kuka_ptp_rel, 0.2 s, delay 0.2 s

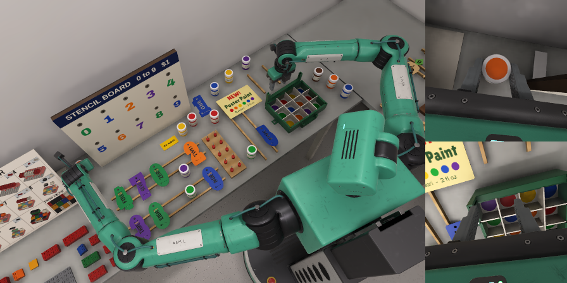R joints 93 35 -91 99 -91 89 -121, 603 -136 132, 6 -1 -100, 10 -99 1, 55. L joints 53 75 -54 62 86 -46 -7, 657 779 72, 63 12 -76, 18 -98 -1, 41. Torso joints 566. Base. Camera -45 404 1221, 43 -14 -89, -42 -90 -7

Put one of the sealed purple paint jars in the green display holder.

R: PTP_REL {A1 -0.47, A2 -4.17, A3 -0.23, A4 -9.52, A5 -1.82, A6 -2.02, A7 -3.08}
L: PTP_REL {A1 1.37, A2 2.81, A3 1.82, A4 2.79, A5 2.14, A6 -3.79, A7 -1.71}
L: GRIP(34.6)
SET_torso({t1 4.0})
